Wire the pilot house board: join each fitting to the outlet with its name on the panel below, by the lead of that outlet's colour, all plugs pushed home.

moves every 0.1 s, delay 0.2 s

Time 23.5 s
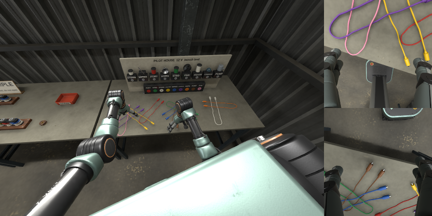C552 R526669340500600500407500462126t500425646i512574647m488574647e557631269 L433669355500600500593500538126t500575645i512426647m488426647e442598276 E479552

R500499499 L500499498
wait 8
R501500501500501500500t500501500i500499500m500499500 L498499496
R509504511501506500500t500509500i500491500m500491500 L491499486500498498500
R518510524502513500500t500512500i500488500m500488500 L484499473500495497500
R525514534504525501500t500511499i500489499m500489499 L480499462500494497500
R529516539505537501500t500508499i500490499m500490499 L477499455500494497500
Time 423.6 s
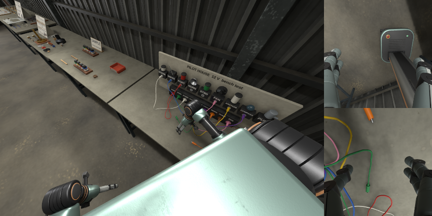C554 R538673334500600500417500444108t500438648i512562649m488563649e583624270 L423667242501600500593499537126t500575645i512426647m488426647e451622169 E474553

hold
hold
R493495512501501500500t500509500i500492500m500491500
R485491527502503501500t500512500i500488500m500488500
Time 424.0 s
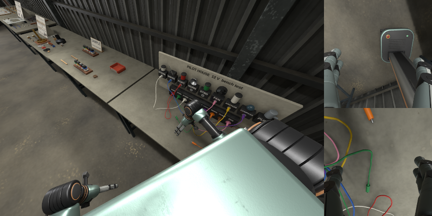C554 R538673334500600500417500444126t500425646i512573647m488574646e583624270 L423667242501600500593499537126t500575645i512426647m488426647e451622169 E474553

R478487540504507503500t500511500i500489500m500489500
R474488547507510504500t500508499i500489499m500489499
R475499546508510504500t500507500i500489500m500489500
R480513536507508503500t500506500i500488500m500488500
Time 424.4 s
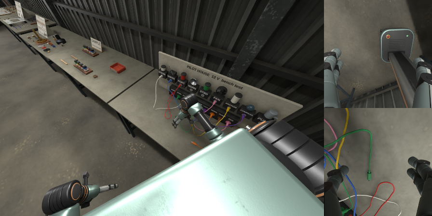C554 R531670347497600504413500450107t500437646i512561647m488562647e575626277 L423667242501600500593499537126t500575645i512426647m488426647e451622170 E474553

R489522519505505502500t500506500i500488499m500488500
R497524505t500507499i500488494m500488495
R501516498t500508499i500488489m500488490
Rt500508500i500487486m500487485
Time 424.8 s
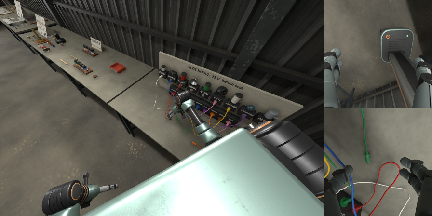C554 R524676360494599512409500459084t500445646i512546646m488547646e564627283 L423667242501600500593499537126t500575645i512426647m488426647e451622169 E474553

Rt500509496i500489490m500489489
Rt500509492i500490495m500490494
R500500499500501500500t500509489i500491498m500490498
Rt500512488i500494499m500494499
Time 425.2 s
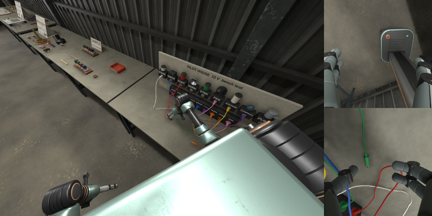C554 R524679360494599513409500459056t500456643i512529632m488530632e563628282 L423667242501600500593499537126t500575645i512426647m488426647e451622169 E474553

Rt500510492i500496500m500495500
Rt500508496
Rt500506499
Rt500505500i500499500
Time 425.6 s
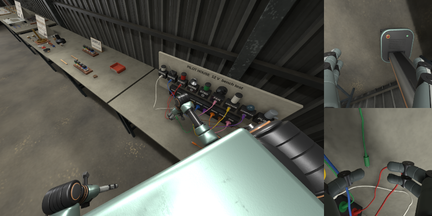C554 R524679360494599513409500460035t500470630i512522631m488522631e563628282 L423667242501600500593499537126t500575645i512426647m488426647e451622169 E474553

Rt500504499
Rt500506498i500497498m500497498
Rt500501500i500499500m500499500
R501501499t500501501m500501500
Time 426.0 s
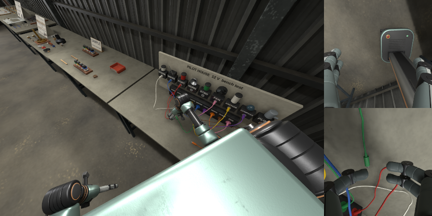C554 R524679360494599513409500460028t500476629i512521631m488521631e563628282 L423667242501600500593499537126t500575645i512426647m488426647e451622169 E474553

R501508498i500501501
R501517497m500501500
R502524497499500500500
R504527500499501499500
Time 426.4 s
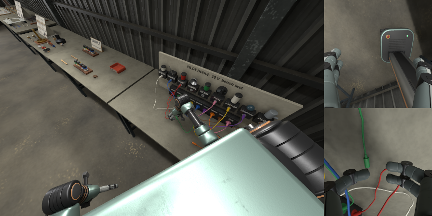C554 R524682360494599513408500460026t500478630i512521631m488521630e563628281 L423667242501600500593499537126t500575645i512426647m488426647e451622169 E474553

R506525507
R509519514500501500500
R511511520
R510508519500500500500
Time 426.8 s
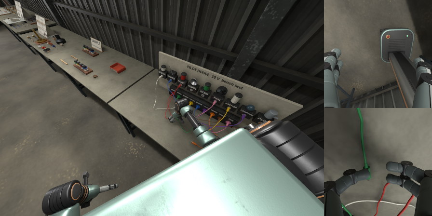C554 R526693362495599512408500461026t500478630i512521631m488521630e561628282 L423667242501600500593499537126t500575645i512426647m488426647e451622169 E474553

R506509511
R502511502
R500509499
R500505499
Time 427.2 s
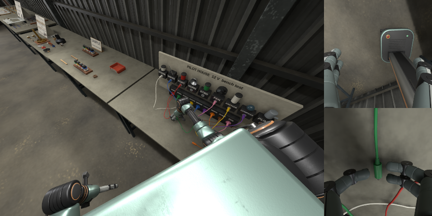C554 R529698368495599511408500461026t500478630i512521631m488521630e560626288 L423667242501600500593499537126t500575645i512426647m488426647e451622169 E474553

hold
hold
Rt500503500i500497500m500498500
Rt500505500i500495500m500495500
Rt500505500i500495500
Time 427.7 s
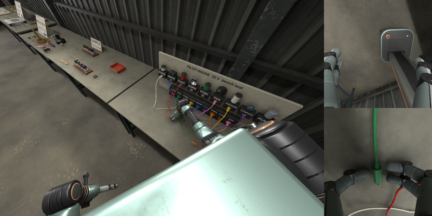C554 R529700368495599512408500461026t500478630i512521631m488521630e559626288 L423667242501600500593499537126t500575645i512426647m488426647e451622169 E474553

Rt500504500i500495500m500495500
Rt500503500i500495500m500495500
Rt500503500i500495500m500495500
Rt500500499i500498500m500495500
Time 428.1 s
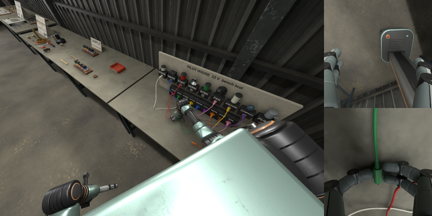C554 R529700368495599512408500461015t500484630i512515631m488515630e559626288 L423667242501600500593499537126t500575645i512426647m488426647e451622169 E474553

Rt500502498i500498499m500498499
Rt500512492i500489494m500490494
Rt500521485i500482489m500484489
Rt500524482i500479486m500480487
